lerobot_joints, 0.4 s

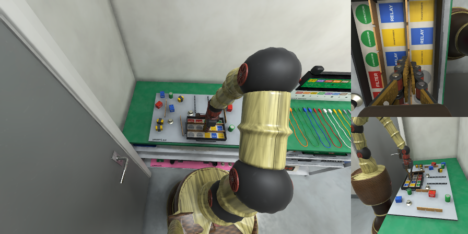R joints 14 7 39 111 -1 24 89, 442 -99 899, 0 -1 -100, -98 21 0, 2. Torso joints 258. Base. Camera 46 179 1736, 53 -9 -84, -16 -99 0
{"j1.pos": 13.5, "j2.pos": 6.6, "j3.pos": 38.6, "j4.pos": 110.9, "j5.pos": -0.7, "j6.pos": 23.8, "j7.pos": 89.4, "grip.pos": 2, "t1.pos": 257.6, "forward.pos": 0.0, "left.pos": 0.0, "turn_left.pos": 0.0}

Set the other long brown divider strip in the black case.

{"j1.pos": 13.5, "j2.pos": 6.5, "j3.pos": 38.4, "j4.pos": 110.9, "j5.pos": -0.7, "j6.pos": 24.1, "j7.pos": 89.5, "grip.pos": 11, "t1.pos": 257.6, "forward.pos": 0.0, "left.pos": -0.1, "turn_left.pos": 0.0}
